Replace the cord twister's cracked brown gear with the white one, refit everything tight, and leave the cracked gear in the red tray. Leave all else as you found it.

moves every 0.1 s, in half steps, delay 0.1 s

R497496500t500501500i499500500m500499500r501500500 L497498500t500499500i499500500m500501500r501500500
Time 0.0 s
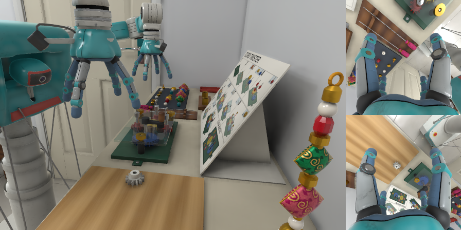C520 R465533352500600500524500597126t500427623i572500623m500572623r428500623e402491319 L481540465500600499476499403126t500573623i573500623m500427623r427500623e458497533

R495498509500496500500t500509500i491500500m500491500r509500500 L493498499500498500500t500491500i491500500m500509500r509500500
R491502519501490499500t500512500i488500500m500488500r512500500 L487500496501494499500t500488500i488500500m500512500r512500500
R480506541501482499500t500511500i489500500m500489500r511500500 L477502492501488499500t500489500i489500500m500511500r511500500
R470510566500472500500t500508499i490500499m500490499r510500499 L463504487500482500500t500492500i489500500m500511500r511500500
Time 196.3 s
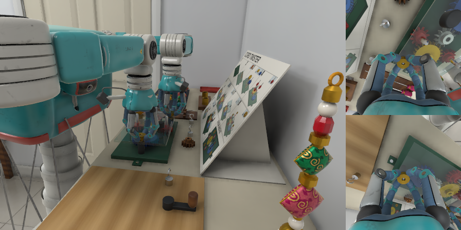C520 R480565381500600500551500586019t500484622i517500622m500516622r484500622e452510315 L500564427500600500455500411019t500516622i517500622m500483623r484500622e508513500

R497494503500620500500e502488504 L499496501500620500500
R497494503500618500500 L499496501500620500500
R497494503500618500500 L499496501500618500500
R497494503500620500500 L499496501500618500500
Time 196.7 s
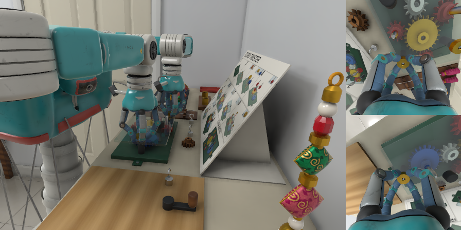C520 R480565381500600500599500514019t500484621i517500622m500516622r484500622e452509315 L500564427500600500402500479019t500516622i517500622m500483623r484500622e508514500

R497494503500620500500 L499494501500620500500t500481489i475500485m500528482r526500483
R497494503501618499500e497488497 L499494501500620500500t500479487i472500482m500531479r528500480
R497494503501620499500 L499496501500620500500
R497494503500620500500 L499496501500620500500
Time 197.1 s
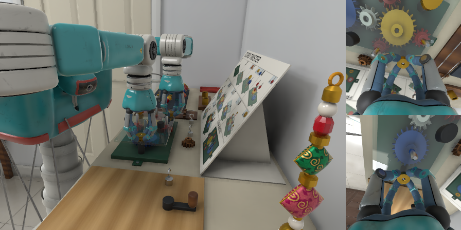C520 R480565381500600500565500424019t500484621i517500622m500516622r484500622e452507315 L500564427500600500430500571019t500516622i517500622m500483623r484500622e508515500

R497494503501618501500 L500496500500618500500
R499494501500608500500 L499496501500608500500
R499494501500568500500 L497494500500568500500
R499494501500528500500 L496496499
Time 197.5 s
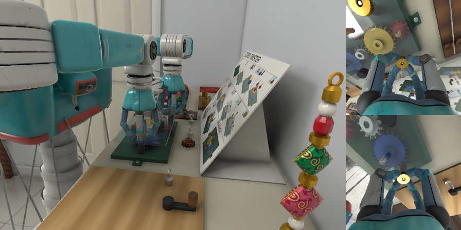C520 R480565381500600500503500400019t500484621i517500622m500517622r484500622e452507315 L500564427500600500490500600019t500515622i518500622m500483623r485500621e508515500

L497496500500506500500i471500480m500531478r527500482
Rt500521486i467499476m500467475r529499478
Rt500515491i474500484m500473483r523500485 Lt500484491i477500487m500525485r521500488
R500496500t500505497i490500496m500490496r509500496 Lt500494497i492500496m500509496r508500496
Rt500499500i501500500m500501500r499500500 L497498500t500501500i501500500m500499500r499500500
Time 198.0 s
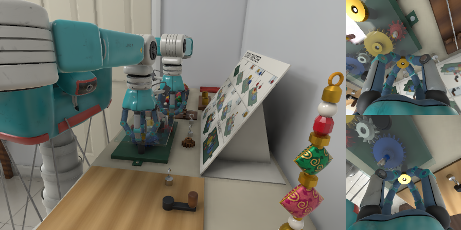C520 R480565382500600500498500400020t500485621i518500622m500518622r485500621e452507315 L500564427500600500495500600020t500516623i517500622m500483623r484500622e508515500

Rt500498500i502500500m500501500r498500500 L497498500t500502500i502500500m500498500r498500500
Rt500497500i503500500m500502500r497500500 Lt500503500i503500500m500497500r498500500
R499498499t500496500i504500500m500503500r497500500 Lt500504500i504500500m500496500r497500500
R499496499t500492501i506500500m500506500r492500500 Lt500508500i507500500m500493500r492500500
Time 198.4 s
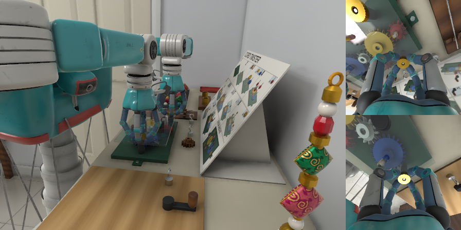C520 R480565382500600500497500400025t500482621i521500623m500521623r482500622e452507315 L500564427500600500496500600026t500519623i520500622m500480623r481500622e508515500

R497488500r492500501 L499494501r492500500
R499474501500498500500t500495501r494500501 L499490501r494500501
R500460500500488500500 L499486501i502500501
R500452497501472499500 L497482500
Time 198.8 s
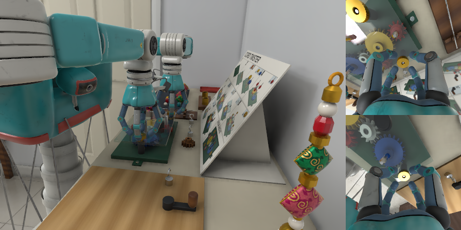C520 R480560382500600500500500400038t500475623i526500623m500526623r474500623e452504315 L500563427500600500496500600039t500526623i526500623m500474623r474500623e508515500

R505458489501448499500r499500500 L499476499
R509468479500428500500t500499500 L500472500500496500500
R516476471499414499500e488494489 L503472500500480500500e498478496
R519484468499406499500e488496489 L504474496500462500500
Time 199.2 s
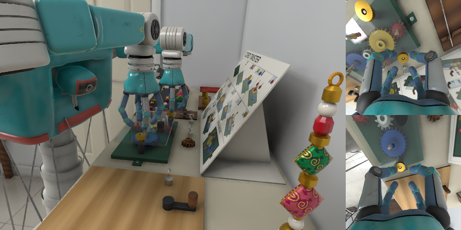C520 R482554378500600500540500409039t500474623i526500623m500526623r474500623e450502314 L500559427500600500493500600039t500526623i527500623m500474623r473500623e508513499

R518488467500400500500 L508478491499442499500
R519494466500394500500 L515482487499424499500
R519496466500390500500 L522486483500408500500
R519498466499388499500 L525492480500398500500
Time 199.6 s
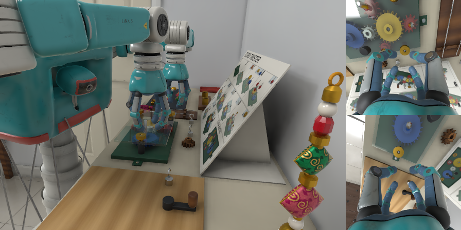C520 R487552371500600500592500461039t500474623i526500623m500526623r473500623e448503311 L503555425500600499447501585040t500526623i527500623m500474623r473500623e508509498

R519498466499384499500 L531498477500390500500
R519498466500386500500 L533500474500390500500
R519500466500386500500e491504492 L532504475500390500500
R519500466501388499500e490502490 L529506478500394497500
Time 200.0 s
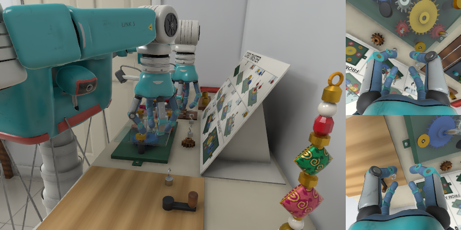C520 R491552363500600500590500544039t500474623i526500623m500526623r473500623e446507308 L510555420499600500402499519040t500526623i527500623m500473623r473500623e508508493

R518502467500392497500 L524512481500404497500
R519506466499394499500 L518516484499416499500
R520506467499400499500 L513514490499434499500
R516512471500406500500 L507518496500452500500
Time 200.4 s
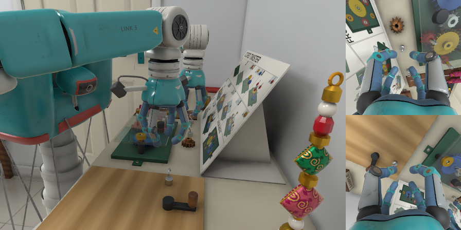C520 R496553356500600500531500595039t500474623i526500623m500526623r473500623e444508306 L515558416500600500412500453040t500526623i527500623m500473623r473500623e508508488

R512522476500412500500 L503520497500472500500
R508530483499424499500 L499520499
R504530493499452499500 L497514500
R500526500500480500500 L497506500
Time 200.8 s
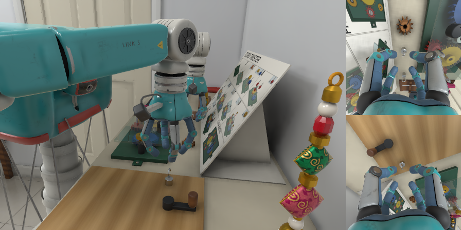C520 R499560351500600500469500595039t500474623i526500623m500526623r473500623e443513305 L516563415500600500421500438040t500526623i527500623m500473623r473500623e508511488

R499516501500494500500 L499502501
hold
R497496500
hold
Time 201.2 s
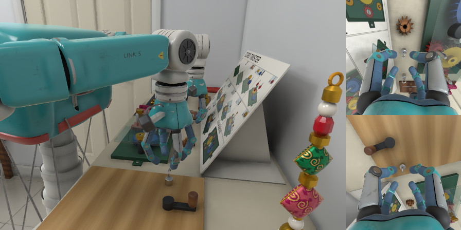C520 R499562351500600500467500594039t500474623i526500623m500526623r473500623e443514305 L516564415500600500421500439040t500526623i527500623m500473623r473500623e508512488

hold
hold
R499510499 L497510503
R500528497 L497528503
R499546499 L499544501
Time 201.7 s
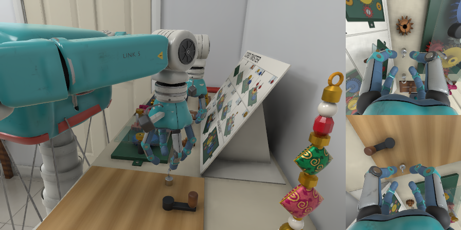C520 R499563351500600500467500594039t500474623i526500623m500526623r473500623e443515305 L516565415500600500421500439040t500526623i527500623m500473623r473500623e508512488

R499552499e500520500 L497552500
R497540500 L497540500
R499522501t500503500i497500500m500496500r504500500 L499522501t500497500i495500500m500504500r504500500
R499508501t500511500i489500500m500489500r511500500 L500508500t500489500i487500500m500512500r512500500
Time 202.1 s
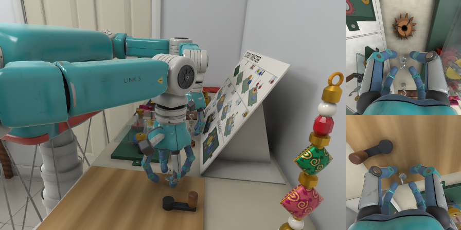C520 R499574350500600500467500594039t500474623i526500623m500526623r473500623e443519305 L516575416500600500421500439040t500526623i527500623m500473623r473500623e508518488

Rm500489500r511500500 Li487500500m500512500r512500500
R499498499t500511500i489500500m500488500r512500500 Lt500489500i487500499m500513499r513500499
Rt500505500i495500499m500495499r505500499 Lt500494500i493500499m500506499r506500499
Rt500504498i493500497m500492497r508500497 Lt500496500i494500499m500506499r506500499
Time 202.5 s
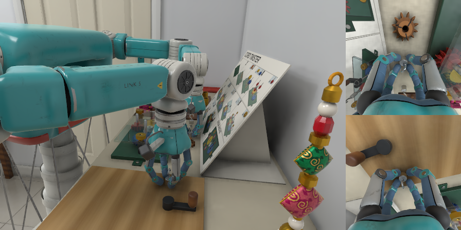C520 R499575350500600500467500594019t500484623i517500623m500516623r483500623e443520305 L516577416500600500421500439018t500516623i515500624m500484623r484500623e508518488

Rt500509495i486500493m500485492r515500492 Lt500498499i494500497m500504498r505500498
Rt500512493i482500490m500482489r519500489 Lt500492495i486500492m500513493r514500493
Rt500509495i487500493m500486492r514500492 Lt500486491i478500486m500520487r521500487
Rm500487493 L499496501t500485491i477500485m500521486r523500485
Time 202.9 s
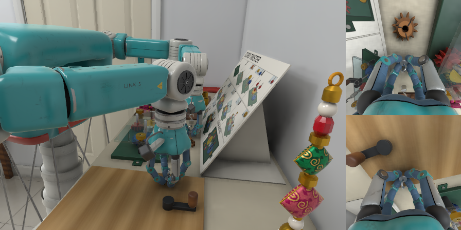C520 R499575350500600500467500594012t500487622i512500621m500512622r487500622e443520305 L516576416500600500421500439013t500514623i512500623m500487623r486500623e508518488

Ri488500494m500488494 L499486501t500486492i478500486m500520487r522500486
L497470500m500520488
L494446500500498500500
L489428500500494500500
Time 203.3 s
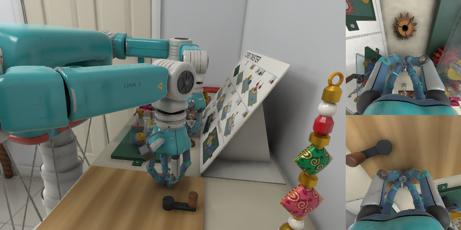C520 R499575350500600500467500594012t500487622i512500622m500512622r487500622e443520305 L516574416500600500421500439011t500513622i512500623m500488622r487500623e508517488

L470424496500482500500
R499498501 L449430495500472500500
L431442494500466500500e496460493
L422456492500462500500
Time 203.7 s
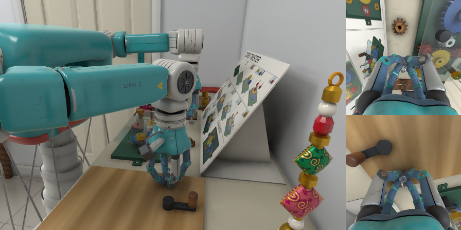C520 R499575350500600500467500594012t500487622i512500622m500512622r487500622e443520305 L510559415500600500429500429011t500513622i512500623m500488622r487500623e507509488

L438484493500468500500
L460512495500476500500
L482524499
L492524500
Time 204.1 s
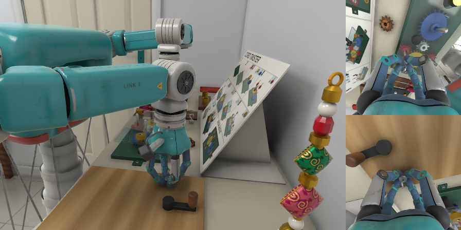C520 R499575350500600500467500594012t500487622i512500622m500512622r487500622e443520305 L497555413500600500448500415011t500513622i512500623m500488622r487500623e507505486

L499520501
L500516500
Rt500509495i487499493r513499493 L500510500
hold
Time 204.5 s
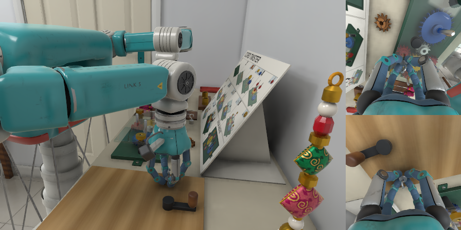C520 R499575350500600500467500594012t500487622i512500622m500512622r487500622e443520305 L496560413500600500449500414011t500513622i512500623m500488622r487500623e507508485

hold
L499506501t500483489i474500481m500524484r526500482
L499516501t500475481i464500467m500534471r536500468
L499522501t500473478i462500463m500537466r538500464
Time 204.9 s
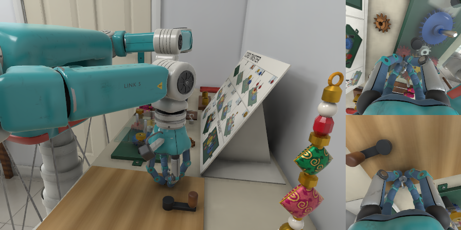C520 R499575350500600500467500594012t500487622i512500622m500512622r487500622e443520305 L496561413500600499449500414010t500512622i511500622m500488622r488500622e507508485

Ri487499493r513499493 L499528501
R500498500i487499493r513499493 L499528501m500537465
Ri487499493r513499493 L497520503
Ri487499493r513499493 L499510501
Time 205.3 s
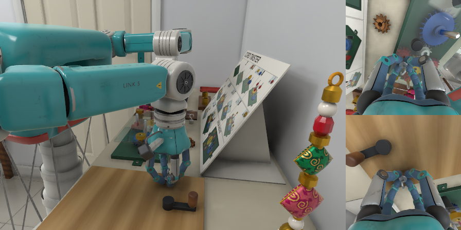C520 R498575350500600500467500594012t500487622i512500622m500512622r487500622e443520305 L496562413501600499449500414009t500511621i511500622m500489621r488500621e507509485

Ri487498493r513498493 L499500501
Ri487498493r513498493 L499492501
Ri487498493r513498493 L499488501
Ri487498492r513498493 L499490501
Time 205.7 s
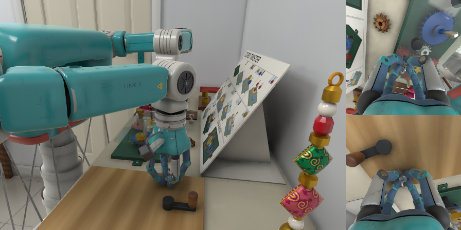C520 R499575350500600500467500594012t500487622i512500622m500512622r487500622e443520305 L496561413500600500448500414009t500512621i511500622m500489621r488500622e507508485

Ri487498492r513498493
Ri487498493r513498493
Ri488498493r513498493
Ri488498493r513498493
Ri488498493r513498493 L497494500
Ri487498493r513498493 L497492500
Ri487498493r513498493
Ri488498493r513498493
Ri488498493r513498493
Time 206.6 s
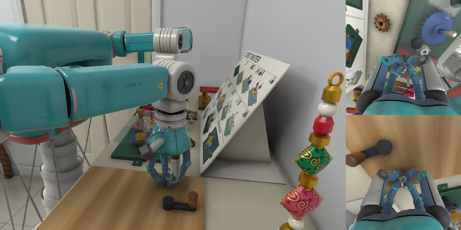C520 R499575350500600500467500594012t500487622i512500621m500512622r487500622e443520305 L496561413500600500449500414009t500512621i511500622m500489621r488500622e507508485

Ri488498493r513498493
Ri488498493r513498493 Lt500475482i464500467m500535469r536500468
Ri488498493r513498493 L499496501t500479485i467500473m500531475r532500474
Ri488498493r513498493 L499498501t500484491i475500483m500524484r525500484
Ri488498493r513498493 Lt500494497i490500495m500509495r509500495
Ri488498493r513498493 Lt500501500i500500499m500499500r499500500
Ri488498493r513498493 Lt500502499i502500499m500498499r499500499
Ri488498493r513498493 Lt500503499i502500499m500498499r498500499
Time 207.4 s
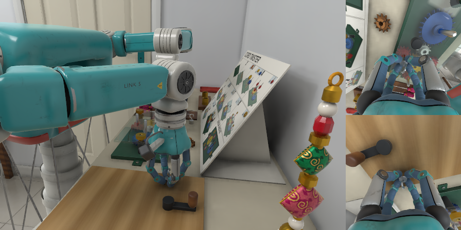C520 R499575350500600500467500594012t500487622i512500621m500512622r487500622e443520305 L497561413500600500448500414014t500514622i513500623m500487622r486500623e507508485

Rt500510495i488498493r513498493 Lt500503499i503500499m500497499r497500499
R499494501i488498493r513498493 L497496500t500508501i511500501m500491501r491500501
R497484503i488498494r513497494 Li510500501
R496472504i488498494r513497494 Lm500493502
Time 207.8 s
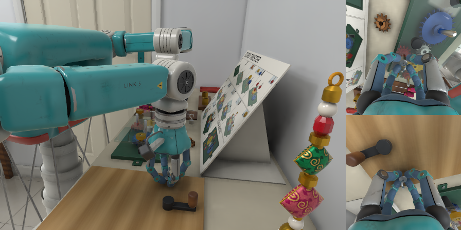C520 R499575350500600500467500594012t500487622i512500621m500512622r487500622e443520305 L496561413500600500449500414024t500519622i519500622m500482622r481500622e507508485

R492458514i488497494r513497493 L499486501t500503501m500496501
R489448529i488497494r513497493 L499472501
R483448544i488497494r513497493 L499452501
R476450557i487497494r513497493 L500436503
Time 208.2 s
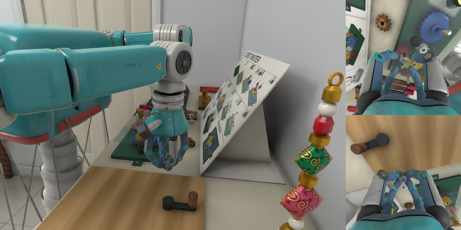C520 R497566355500600500467500594012t500487622i512500621m500512622r487500622e444516306 L496557413500600500448500414034t500524623i524500623m500476623r477500623e507507485

R469456573i487497494m499488494r513497493 L506440511500504500500
R465462588i487497493m499488494r513497493 L515456522500508500500
R461468598i487497493r513497493 L532480542500514500500
R457472606i487497493r513497493 L545496560500522500500
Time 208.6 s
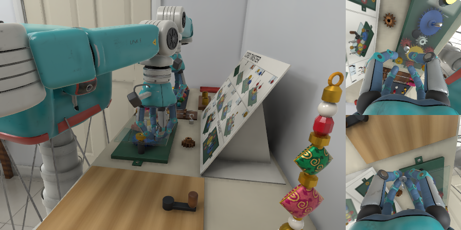C520 R490557372500600500467500594012t500487622i512500622m500513622r487500622e449512311 L499546417500600500445500417034t500524623i524500623m500476623r476500623e506501488

R456474610i487497493r513497493 L557512577500526500500
R457476611i487497493r513497493e548480574 L563524582500526500500
R456478610i487497493r513497493e544476578 L558532575500526500500
R457482606i487497493m499488494r513497493 L547536564501524499500
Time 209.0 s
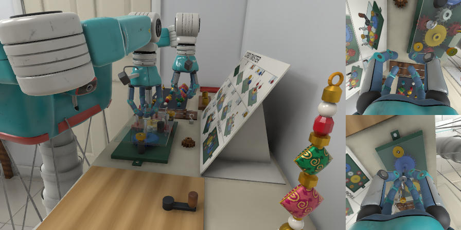C520 R481552395500600500467500594012t500487622i512500622m500513622r487500622e459509325 L512550433500600499430499428034t500524623i524500623m500476623r476500623e507504504

R462492591i487497493m499488494r513497493 L535542547501520499500
R469506573i487497493m499488494r513497493 L522546529500514500500
R480522550i487497493m499488494r513497493 L510540513
R488534530i487497493m499488494r513497493 L502532504500502500500
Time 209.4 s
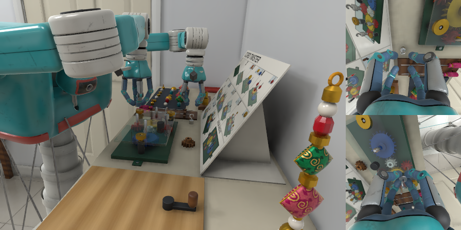C520 R474552414500600500467500594012t500487622i512500622m500513622r487500622e466506341 L519560442500600500422500438034t500524623i524500623m500476623r476500623e507509514

R492532514i487497493m499488494r513497493 L497516500
R496526504i487497493m499488494r513497493 L497504500
R497520500i487497493m499488494r513497493
R499516499i487497493m499488494r513497493
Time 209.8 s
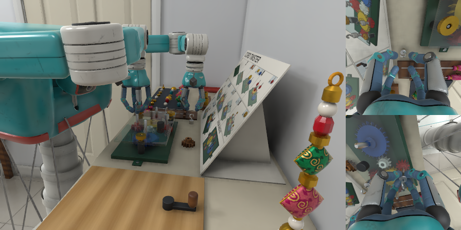C520 R473560417500600500467500594012t500487622i512500622m500513622r487500622e468510345 L519564442500600500421500438034t500524623i524500623m500476623r476500623e507512514

R500508500i487497493m499488494r513497493
Ri487497493m499488494r513497493
Ri487497493m499488494r513497493
Ri487497493m499488494r513497493
